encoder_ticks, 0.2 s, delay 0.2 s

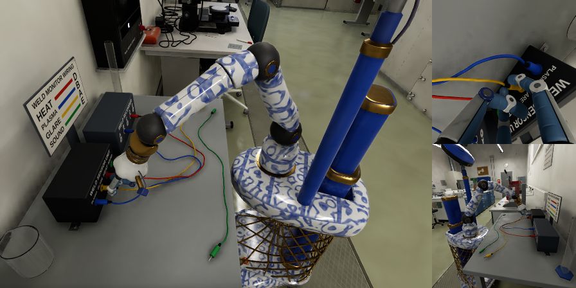R joints -50 26 -2 92 -20 39 41, 506 400 56, 44 15 -89, 83 30 46, 24, tips 0 28 102, 14 8 147, -14 8 147. Torso joints 499. Base. Camera 131 776 650, 19 -74 -65, -95 -30 7
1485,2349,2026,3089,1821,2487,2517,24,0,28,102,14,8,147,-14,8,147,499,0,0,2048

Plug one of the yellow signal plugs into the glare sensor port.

1485,2349,2026,3089,1821,2487,2517,1,0,28,102,-2,-1,140,4,-2,139,499,0,0,2048
